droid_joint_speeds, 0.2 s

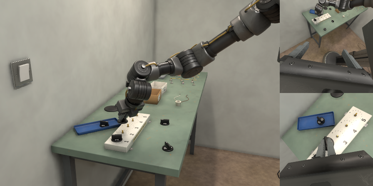R joints 28 42 -21 72 -72 -83 -21, 505 -596 101, 8 -64 -77, -99 -11 -1, 8. L joints 91 42 -64 133 -60 16 -80, 393 63 484, -5 -73 -68, -100 6 1, 110. Torso joints 937. Camera 904 348 554, -43 -84 -32, -89 45 0

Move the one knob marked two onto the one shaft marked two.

[0.10, -0.40, 0.41, -0.48, 0.39, -0.53, -0.13, 1.00, 0.01, 0.00, 0.00, -0.01, 0.00, 0.01, 0.01, 0.00, -0.006]
